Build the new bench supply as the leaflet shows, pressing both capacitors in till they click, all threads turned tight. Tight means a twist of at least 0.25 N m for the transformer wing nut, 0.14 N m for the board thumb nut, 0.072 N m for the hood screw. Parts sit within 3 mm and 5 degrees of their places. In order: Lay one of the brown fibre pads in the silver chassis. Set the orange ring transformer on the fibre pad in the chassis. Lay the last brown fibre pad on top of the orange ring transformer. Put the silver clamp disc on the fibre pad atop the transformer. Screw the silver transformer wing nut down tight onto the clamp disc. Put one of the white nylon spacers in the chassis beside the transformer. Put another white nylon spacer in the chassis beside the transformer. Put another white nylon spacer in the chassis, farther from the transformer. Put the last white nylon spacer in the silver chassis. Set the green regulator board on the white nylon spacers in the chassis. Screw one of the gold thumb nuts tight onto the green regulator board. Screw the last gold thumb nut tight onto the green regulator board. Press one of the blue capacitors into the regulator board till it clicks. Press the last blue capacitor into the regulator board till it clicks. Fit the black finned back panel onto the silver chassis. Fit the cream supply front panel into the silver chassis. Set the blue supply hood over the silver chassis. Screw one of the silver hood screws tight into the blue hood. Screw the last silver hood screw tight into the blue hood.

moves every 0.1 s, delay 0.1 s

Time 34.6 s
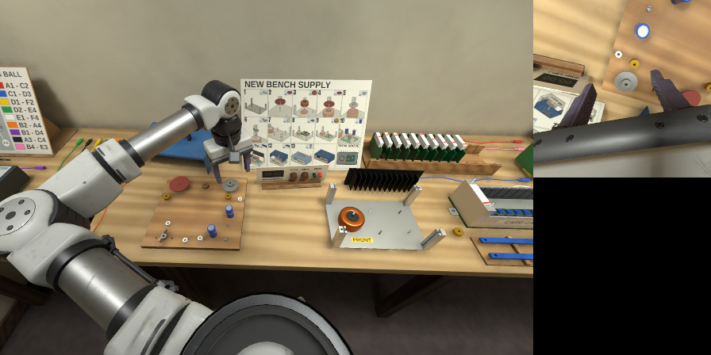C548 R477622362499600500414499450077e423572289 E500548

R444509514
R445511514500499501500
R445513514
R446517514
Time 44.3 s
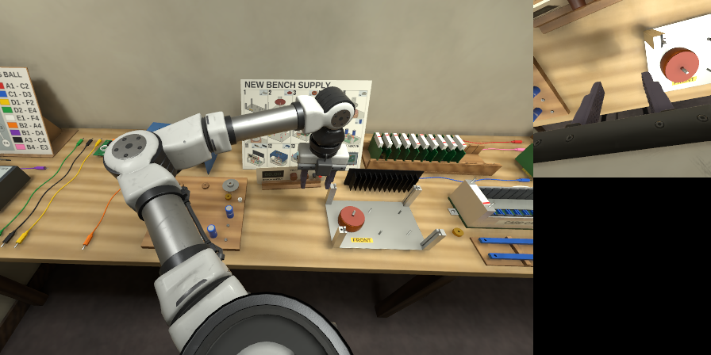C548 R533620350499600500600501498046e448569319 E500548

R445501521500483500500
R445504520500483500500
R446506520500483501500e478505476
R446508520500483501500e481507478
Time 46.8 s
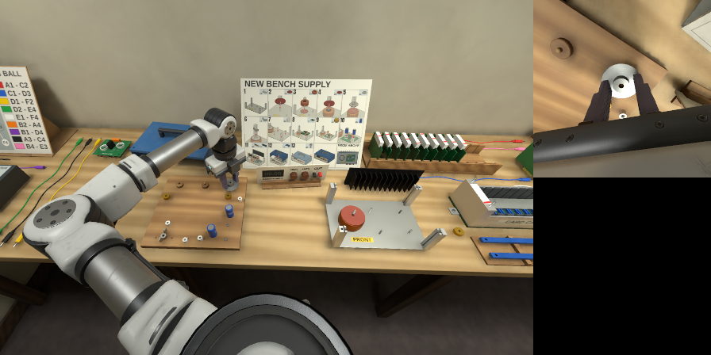C548 R474644373499600500574501567032e427582296 E500548

R499500500500500500478
hold
hold
hold
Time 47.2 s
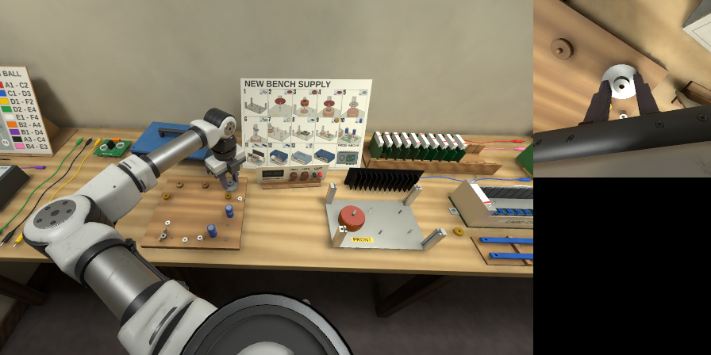C548 R474645373499600500574501567032e426582295 E500548

hold
hold
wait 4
R500491500
R503483499
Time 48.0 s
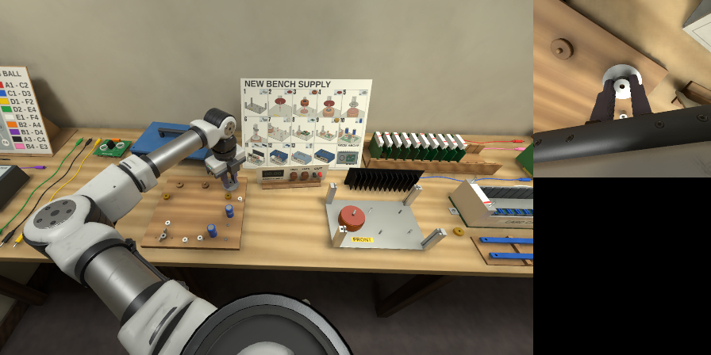C548 R474645373499600500574501567021e426582295 E500548

R517479494501499500500
R534482487e504496506
R547484483500498500500
R552485481
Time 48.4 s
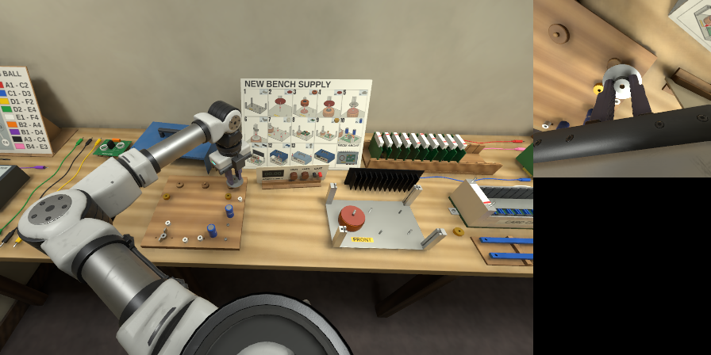C548 R481638370499600501574500568021e427579296 E500548

R554486480
R554486480500499500500
R554486480500498500500
R554486480500498500500
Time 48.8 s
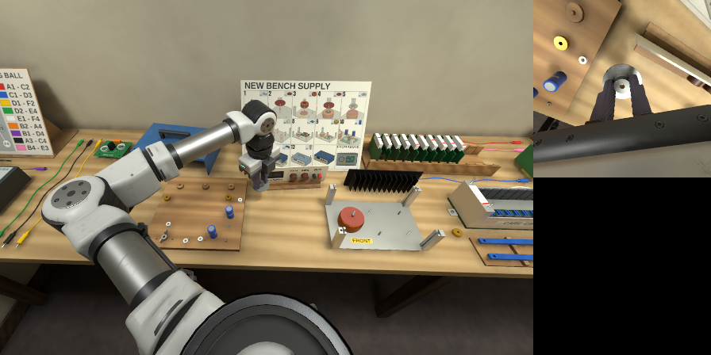C548 R502633362499600501572500569021e432578304 E500548

R554487480
R554489480499498499500
R554489481
R554490480500498500500e536495528
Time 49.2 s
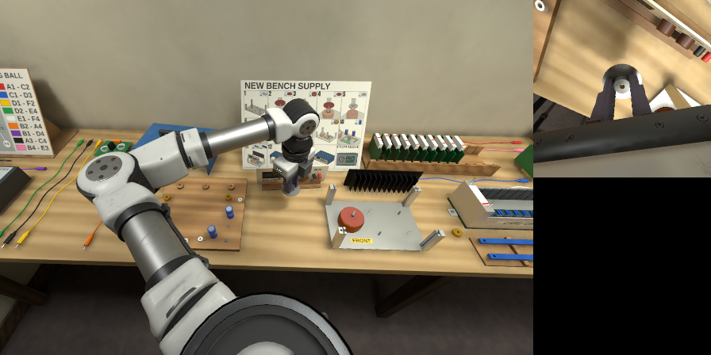C548 R524628354499600501570500571021e442574314 E500548

R555492480e537496527
R555494480500498500500e540497526
R555497480
R552503480
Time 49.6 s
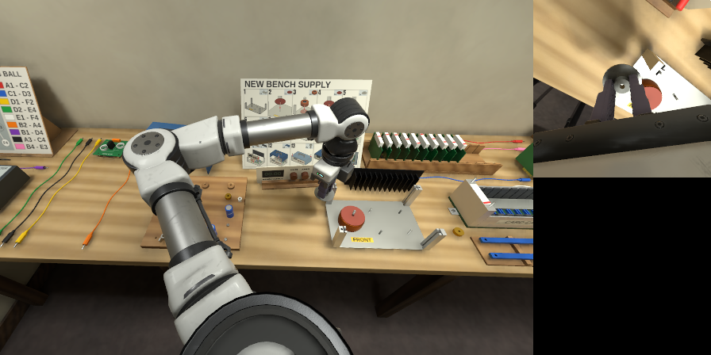C548 R548624345499600501568500573021e462570328 E500548

R542512484500499499500
R530517490500498499500
R516516495
R505511498
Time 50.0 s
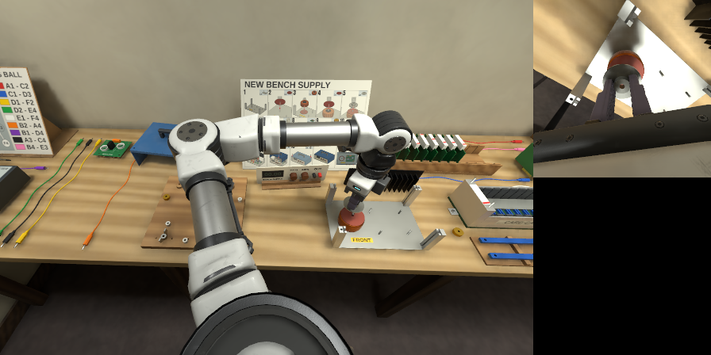C548 R564628339499600501567500574021e474572333 E500548

R500506500
hold
hold
hold
